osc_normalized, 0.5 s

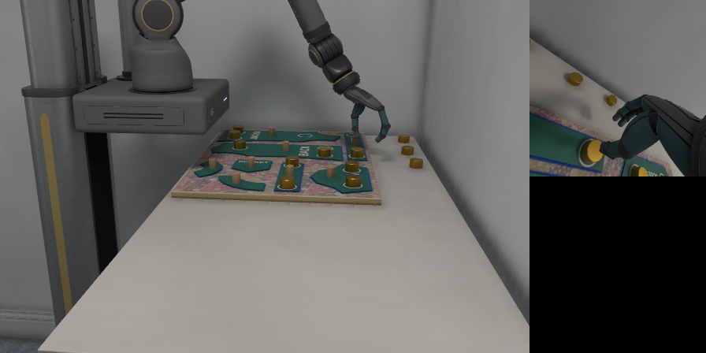R 517 69 67, 0 0 -100, 94 -35 0, 38, tips 12 14 105, 18 65 105, 3 65 105. Base. Camera 416 -1176 365, -11 95 -31, 99 11 0

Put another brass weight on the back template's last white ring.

[0.525, -0.092, -0.150, 0.000, 0.000, 0.000, 0.04, 0.000, 0.000, 0.000, 0.000, 0.000, 0.000, 0.000, 0.000, 0.000, 0.000, 0.000, 0.000]
